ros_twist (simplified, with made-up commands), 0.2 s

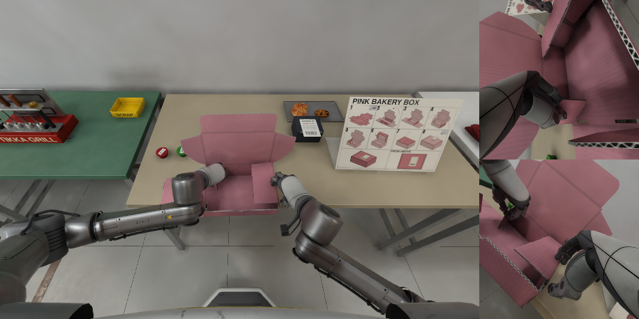R 479 -138 92, 36 8 -93, 88 28 37, 50, tips 13 18 134, 26 85 135, 7 83 135, -11 44 71. L 566 106 57, 50 29 -81, -52 86 -2, 0, tips 17 -44 134, 28 -56 135, 7 -56 134, -11 -47 60. Base. Head 0 52. Camera 126 0 731, 62 0 -79, 0 -100 0

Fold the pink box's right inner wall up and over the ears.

right_twist: {linear: {x: -0.016, y: -0.001, z: 0.000}, angular: {x: -0.01, y: 0.05, z: -0.07}}
right_gripper: {position: 0.056}
right_thumb: {thumb_x: -0.002, thumb_y: -0.006, thumb_z: 0.000}
right_index: {index_x: -0.002, index_y: 0.012, index_z: -0.002}
right_middle: {middle_x: 0.000, middle_y: 0.017, middle_z: 0.000}
right_ring: {ring_x: 0.000, ring_y: 0.000, ring_z: 0.000}
left_twist: {linear: {x: 0.000, y: 0.002, z: 0.000}, angular: {x: 0.00, y: 0.00, z: 0.00}}
left_gripper: {position: 0.000}
left_thumb: {thumb_x: 0.000, thumb_y: 0.000, thumb_z: 0.000}
left_index: {index_x: 0.002, index_y: 0.006, index_z: -0.006}
left_middle: {middle_x: 0.000, middle_y: 0.000, middle_z: 0.000}
left_ring: {ring_x: 0.000, ring_y: 0.000, ring_z: 0.000}
cmd_vel: {linear: {x: 0.000, y: 0.000}, angular: {z: 0.00}}
head: {pan: 0.00, tilt: 0.00}
